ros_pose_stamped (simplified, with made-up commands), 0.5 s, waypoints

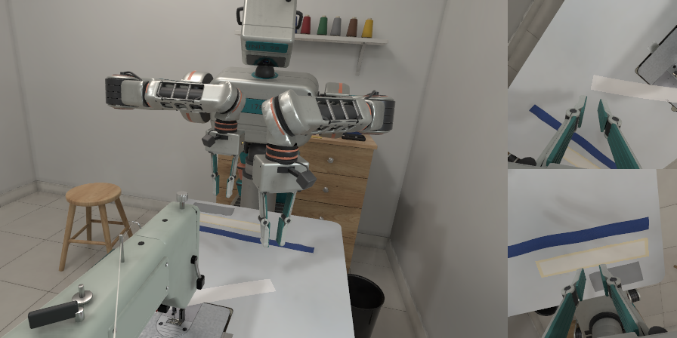R 498 -35 865, 0 -1 -100, -4 -100 1, 28. L 730 149 874, -1 0 -100, 46 -89 -1, 23. Camera 1326 204 1226, -93 -17 -32, -20 98 7
right_pose: {position: {x: 0.4985, y: -0.0351, z: 0.8653}, orientation: {x: 1.000, y: -0.018, z: -0.001, w: 0.003}}
right_gripper: {position: 0.0280}
left_pose: {position: {x: 0.7304, y: 0.1495, z: 0.8742}, orientation: {x: -0.971, y: -0.238, z: 0.007, w: 0.002}}
left_gripper: {position: 0.0235}

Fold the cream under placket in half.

right_pose: {position: {x: 0.4983, y: -0.0353, z: 0.8654}, orientation: {x: 1.000, y: -0.018, z: 0.000, w: 0.002}}
left_pose: {position: {x: 0.7486, y: 0.1490, z: 0.8654}, orientation: {x: -0.967, y: -0.254, z: 0.000, w: 0.000}}
